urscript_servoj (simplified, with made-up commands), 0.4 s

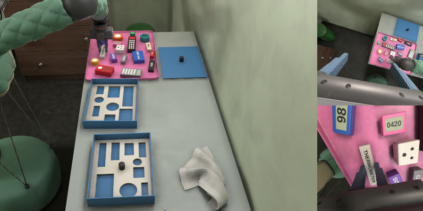R joints 118 12 -119 113 -71 60 8, 607 120 30, 0 0 -100, 99 -16 0, 23. L joints 137 68 -91 117 105 -103 50, 583 386 478, 43 0 -90, 0 -100 0, 110. Torso joints 546. Base. Camera 659 -1447 966, 12 75 -65, 99 -14 2
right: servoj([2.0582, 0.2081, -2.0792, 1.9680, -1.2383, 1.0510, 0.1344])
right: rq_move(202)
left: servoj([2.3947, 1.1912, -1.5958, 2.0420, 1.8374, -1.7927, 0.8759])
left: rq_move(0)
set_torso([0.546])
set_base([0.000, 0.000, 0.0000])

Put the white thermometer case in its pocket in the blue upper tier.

right: servoj([2.0704, 0.2158, -2.0647, 1.9688, -1.2220, 1.0670, 0.1270])
right: rq_move(255)
set_base([0.000, 0.000, 0.0003])
